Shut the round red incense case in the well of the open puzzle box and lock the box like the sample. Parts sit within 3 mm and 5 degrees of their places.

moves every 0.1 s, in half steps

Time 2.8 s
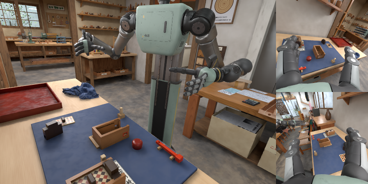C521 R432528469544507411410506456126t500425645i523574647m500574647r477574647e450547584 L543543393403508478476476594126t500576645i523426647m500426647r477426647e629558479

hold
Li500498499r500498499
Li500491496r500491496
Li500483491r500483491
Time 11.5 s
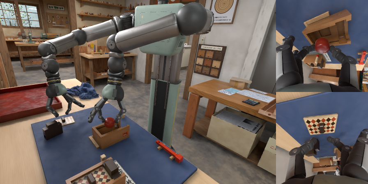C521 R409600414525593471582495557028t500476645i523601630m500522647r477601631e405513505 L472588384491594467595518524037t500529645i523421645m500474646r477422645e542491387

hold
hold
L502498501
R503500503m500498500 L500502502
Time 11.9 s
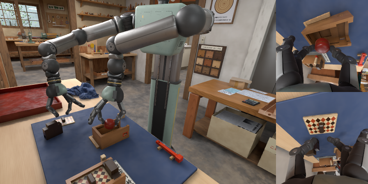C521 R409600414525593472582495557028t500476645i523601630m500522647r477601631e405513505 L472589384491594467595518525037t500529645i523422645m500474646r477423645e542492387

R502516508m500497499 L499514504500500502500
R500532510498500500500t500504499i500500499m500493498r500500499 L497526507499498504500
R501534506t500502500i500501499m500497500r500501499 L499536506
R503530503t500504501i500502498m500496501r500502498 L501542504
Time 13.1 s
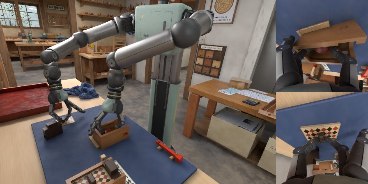C521 R409609415525592471582496557011t500484645i523600632m500513647r477600632e407517505 L471603385489594467595520526040t500530645i523422645m500472647r477423645e540501389

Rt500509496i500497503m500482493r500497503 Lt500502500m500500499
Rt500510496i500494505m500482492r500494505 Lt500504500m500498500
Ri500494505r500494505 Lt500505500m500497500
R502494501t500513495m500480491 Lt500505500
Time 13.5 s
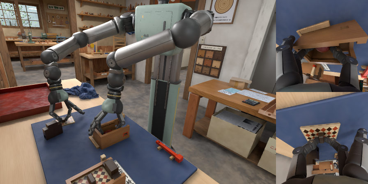C521 R409609415525592471582496557009t500485645i523594637m500511646r477594637e407517505 L471603385489594467595520526044t500532645i523422645m500470647r477423645e540501389

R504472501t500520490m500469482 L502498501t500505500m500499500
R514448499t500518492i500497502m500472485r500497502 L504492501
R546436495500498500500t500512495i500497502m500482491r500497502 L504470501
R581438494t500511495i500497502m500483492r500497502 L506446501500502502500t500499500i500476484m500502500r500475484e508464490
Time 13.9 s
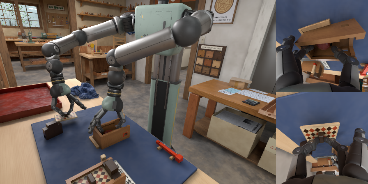C521 R415598415525592471582496557008t500485644i523590639m500511646r477590639e405514507 L471599385489594467595520525048t500536645i523421645m500470647r477422645e541500388

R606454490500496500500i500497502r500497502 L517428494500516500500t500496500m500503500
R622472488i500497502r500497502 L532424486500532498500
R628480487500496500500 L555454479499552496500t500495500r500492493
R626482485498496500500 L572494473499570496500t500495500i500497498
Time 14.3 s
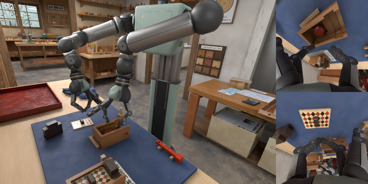C521 R442592412525592472580496559000t500490642i523587641m500503643r477587641e406516504 L480587382481594471598518495042t500532645i523398629m500472646r477399630e553489382

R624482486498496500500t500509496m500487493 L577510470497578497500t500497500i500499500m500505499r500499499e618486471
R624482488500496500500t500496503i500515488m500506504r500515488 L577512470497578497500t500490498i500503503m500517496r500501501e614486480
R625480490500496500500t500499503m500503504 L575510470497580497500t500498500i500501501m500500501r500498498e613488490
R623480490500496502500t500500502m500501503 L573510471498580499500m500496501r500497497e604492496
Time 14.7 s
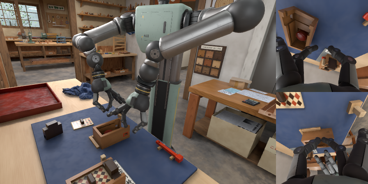C521 R469588410526592472579497561001t500488645i523599633m500506646r477599633e412519494 L496590375470594483579514440029t500526644i523400631m500480646r477400632e579486378

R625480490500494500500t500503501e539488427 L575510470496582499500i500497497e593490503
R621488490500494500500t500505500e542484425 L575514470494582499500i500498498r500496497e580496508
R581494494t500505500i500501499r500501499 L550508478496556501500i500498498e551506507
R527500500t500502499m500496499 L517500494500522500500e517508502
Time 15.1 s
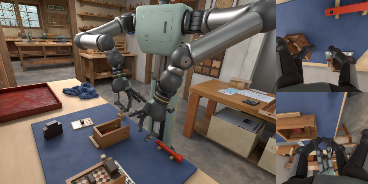C521 R490586408526593473577497564000t500491645i523602629m500506647r477602629e420517480 L509592369465594496542512410036t500528645i523400631m500474647r477398629e596485379

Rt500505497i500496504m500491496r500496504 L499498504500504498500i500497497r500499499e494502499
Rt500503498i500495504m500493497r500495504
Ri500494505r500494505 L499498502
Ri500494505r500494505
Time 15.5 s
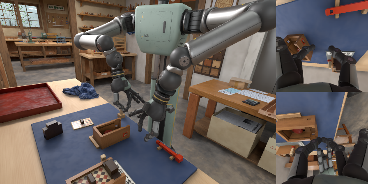C521 R489587408526593473577497564000t500491645i523597634m500504647r477597634e420518481 L508592370466594496542511410037t500528645i523400631m500473647r477397629e596485379

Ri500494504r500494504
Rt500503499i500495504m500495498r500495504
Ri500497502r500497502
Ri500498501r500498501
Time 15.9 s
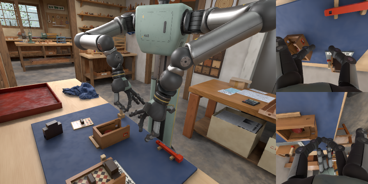C521 R489587408526593473577497564000t500490645i523592637m500504647r477592637e420518480 L509592370466594496542511410037t500528645i523400631m500473647r477397629e597485379

R486500503t500501499i500499500m500497498r500499500 L508500500500510500500
R466504504500502500500t500494500i500505497m500506500r500505497e496500507 L523502493498526500500e519510504
R440510506500504500500t500487500i500510493m500515500r500510493e475498533 L538504485496542501500e532514507
R414516508t500486500i500510492m500518500r500510492 L551506480496556501500e528506506
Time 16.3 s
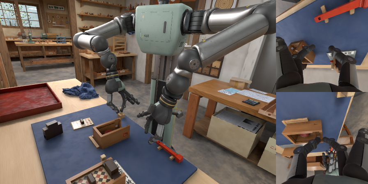C521 R479588408525593473578497562010t500484645i523598633m500512646r477598633e417517484 L515593367466594503520510402037t500528645i523400631m500473647r477397629e601487380

R397518507498504500500m500514500 L558508476497564503500
R387520508500506500500e481498531 L562508475497570503500e517502504
R389520507500506498500t500498500i500504496m500502500r500504496e474494547 L562508475495570503500e507504503
R389520509498506499500i500504496r500504496 L562510473495568503500e500510498
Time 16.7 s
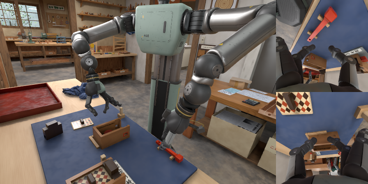C521 R455593409525593471580497559028t500476645i523599633m500522646r477599633e410516495 L529596361469594517468506405037t500528645i523400631m500473647r477397629e606487381

R389518509498506500500 L562508475494568501500e489506496
R399516507500506500500 L559508478496566501500e480510494
R415514505 L548506479497558503500e478510495
R437510504i500504496r500504496 L538506485499544502500e478508495
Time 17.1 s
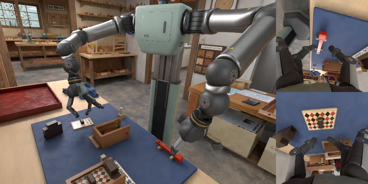C521 R434597410524592471582496557028t500476645i523598633m500522646r477598633e406514502 L541598357478594527430503429037t500528645i523400631m500473647r477397629e604489381

R466504504499502502500 L523500493498528500500e483504496
L510500500e489508496
Ri500504496r500504496 Le491502498
hold
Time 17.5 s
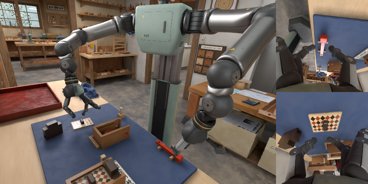C521 R432598410523593470583498556028t500476645i523598633m500522646r477598633e406514503 L543598356480594528424503435037t500528645i523400631m500473647r477397629e603489380

R500498502
hold
Ri500504496r500504496
hold
R499500502
Ri500506494
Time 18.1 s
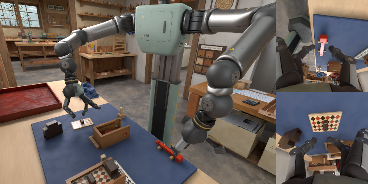C521 R431598410523593470583498556028t500476645i523598633m500522646r477598633e406514503 L543598356480594528424503435037t500528645i523400631m500473647r477397629e603489380

Rr500504496
hold
Ri500504496
R501500504t500502500m500499500r500505496
R509506512501502498500t500503499i500503497m500496499
R515516521501504496500t500511497i500502499m500484495r500503498
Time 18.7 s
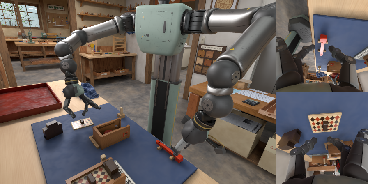C521 R432599411524593470583497556026t500477645i523598633m500521646r477600632e406515504 L543598356480594528424503435037t500528645i523400631m500473647r477397629e603489380

R512528518t500502500i500504496m500498500r500503497
R507538511500502498500t500506499i500503497m500493498r500500499 L499498504
R503538505t500498502i500503497m500505503r500502498
R503528503t500502501m500499502
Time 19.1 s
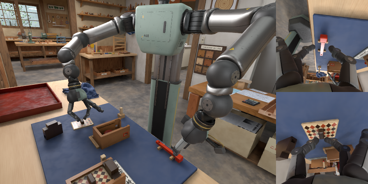C521 R434606413525592470584495554014t500483644i523601630m500514645r477601630e407518505 L542598356480594528424503435037t500528645i523400631m500473647r477397629e603489380

R500518502t500503501m500499502
R500508502t500504500m500496500 L500498502
R501502504t500505500m500495500
Rt500502499m500497499
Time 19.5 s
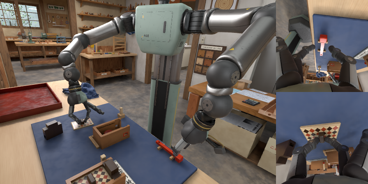C521 R434609413525592470584495554011t500484645i523602629m500513647r477603629e407520505 L542598356480594528424503435037t500528645i523400631m500473647r477397629e603489380

Rt500511495i500497503m500483492r500496503
Rt500520490i500494505m500470483r500494505
Rt500525487m500464477r500494505
Ri500494505r500494505
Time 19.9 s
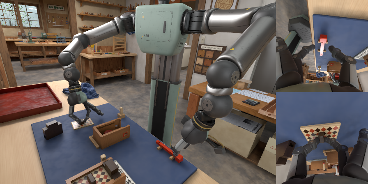C521 R434609413525592470584495554008t500486644i523597634m500511646r477597633e407520505 L542598356480594528424503435037t500528645i523400631m500473647r477397629e603489380

R500486502t500521489i500494505m500468481r500494505
R502462501t500515493i500493505m500475487r500493505
R515438501500498500500t500510496i500493505m500483493r500493504
R532418497i500493504r500493504
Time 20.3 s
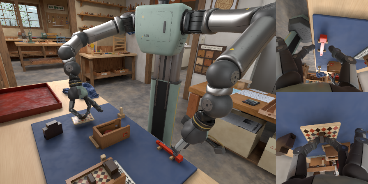C521 R436600413525592470584495555008t500486644i523590639m500512646r477589639e406517506 L542598356480594528424503435037t500528645i523400631m500473647r477397629e603489380

R560422494500496500500i500493504m500483492r500493504
R588442492500494500500r500493504
R606468490500494500500i500495503r500493504
R612480488500494500500i500495502r500493503
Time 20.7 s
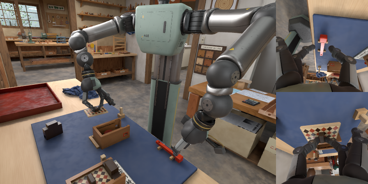C521 R456589411526592471582495558009t500486644i523583643m500512646r477582643e407515500 L542598356480594528424503435037t500528645i523400631m500473647r477397629e603489380

R612488488502494500500
R617488489500494500500
R615488490500492500500i500497501e538504436
R611490491500492498500
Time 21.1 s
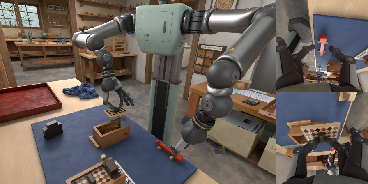C521 R481586408527592473578495562009t500486644i523579644m500512646r477578645e415517487 L542598356480594528424503435037t500528645i523400631m500473647r477397629e603489380

R605502492500494498500
R587528494500496500500
R559544497
R527544500
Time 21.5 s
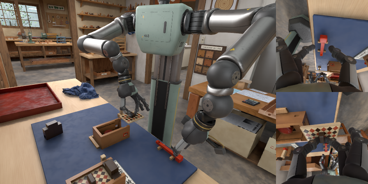C521 R498593406528592474577495564009t500486644i523578645m500512646r477578645e425521477 L543598356480594528424503435037t500528645i523400631m500473647r477397629e603489380

R505532503
Rm500482492
R499504502500498500500t500511496m500476488
R499502502t500513495m500472485
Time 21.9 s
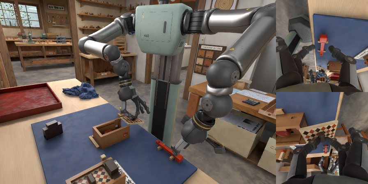C521 R498596406528592473576496565008t500488643i523578645m500514647r477578645e426523477 L542598356480594528424503435037t500528645i523400631m500473647r477397629e603489380

Rt500515493m500468482
R499496504t500518491m500464477
R502486508t500520490m500461474
R507484511501502498500
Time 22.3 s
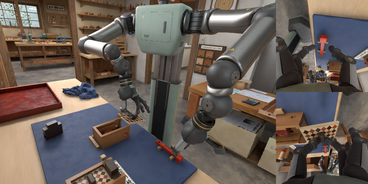C521 R499594407528592474576495564007t500488643i523578645m500513646r477578645e426523477 L542598356480594528424503435037t500528645i523400631m500473647r477397629e603489380

R514490515501506498500m500462475
R514504515501506498500t500516493i500499501m500469483r500499501
R509516510t500510496i500497501m500477489r500497501
R501516506t500508497i500498501m500481491r500498501
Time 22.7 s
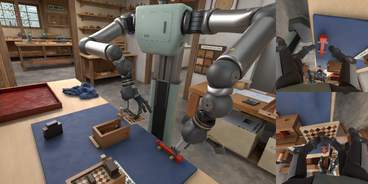C521 R501596409528592474578494562008t500487644i523576646m500512646r477576646e426524478 L543598356480594528424503435037t500528645i523400631m500473647r477397629e603489380

R499508504i500499500r500499500
Ri500501500r500501500
R500498502
hold
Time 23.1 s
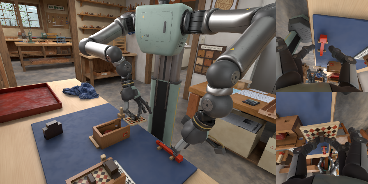C521 R501597409528592474578494562009t500486644i523577646m500512646r477577646e427525478 L542598356480594528424503435037t500528645i523400631m500473647r477397629e603489380

R498496499502500500500
R493496496505500495500
R486496491504500493500
R481496488503500495500
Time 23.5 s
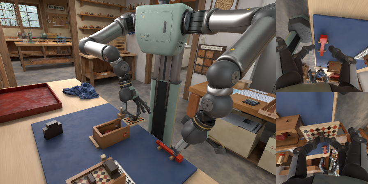C521 R499596407531592477578489562009t500486644i523577646m500512646r477577646e426524478 L543598356480594528424503435037t500528645i523400631m500473647r477397629e603489380

R478496485
R471498480502498500500
R458498471
R446498461500500500500
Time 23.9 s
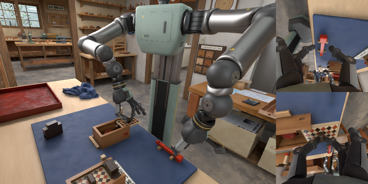C521 R491596401532592478577488562009t500486644i523577646m500512646r477577646e426522477 L543598356480594528424503435037t500528645i523400631m500473647r477397629e603489380

R436498453
R431498450
R436498453
R446498463
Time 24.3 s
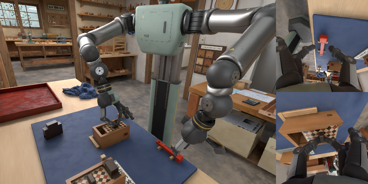C521 R478596390532592478577488562009t500486644i523577646m500512646r477577646e426518474 L542598356480594528424503435037t500528645i523400631m500473647r477397629e603489380

R459498475
R471498482
R483498490t500505498m500490496
R491498496t500499500m500499500
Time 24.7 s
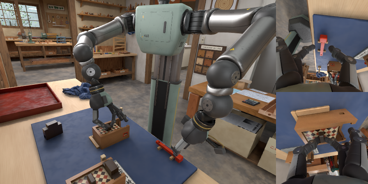C521 R472596386532592478577488562009t500486644i523577646m500512646r477577646e428516471 L543598356480594528424503435037t500528645i523400631m500473647r477397629e603489380

Rm500501500
R499498502t500499500
Rt500499500m500500499
Rt500499500m500500499
Rt500495500i500502499m500504500r500502499
Rt500495500i500513493m500506500r500513493
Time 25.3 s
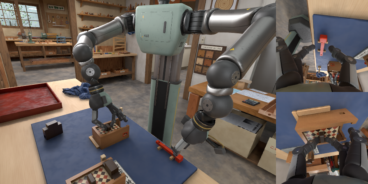C521 R472596386532592478578488562015t500483645i523577646m500516646r477577646e428516471 L542598356480594528424503435037t500528645i523400631m500473647r477397629e603489380

Ri500514492m500506500r500519489
Rt500497500i500514492m500503500r500519489
R499486504i500513491r500514490
R499466504i500511492r500509493
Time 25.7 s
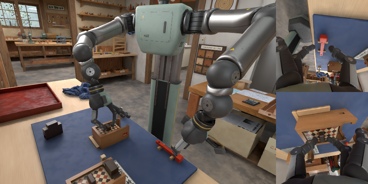C521 R472596386532592478578488562024t500479645i523593637m500521646r477597634e427515471 L542598356480594528424503435037t500528645i523400631m500473647r477397629e603489380

R479456505498514500500t500495500i500509493m500503500
R445462509498536500500t500492500i500506495m500506500
R415478514499554502500m500506500
R399492515497566503500r500501499
